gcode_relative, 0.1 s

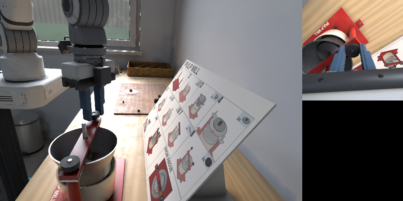R 432 -360 1019, 0 0 -100, 53 85 0, 27. Base. Camera 541 -743 1202, 7 93 -36, 100 -5 6

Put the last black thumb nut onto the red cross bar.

G91 G1 X0.0 Y0.0 Z0.0 A0.1 B0.0 C-0.1 S36.9
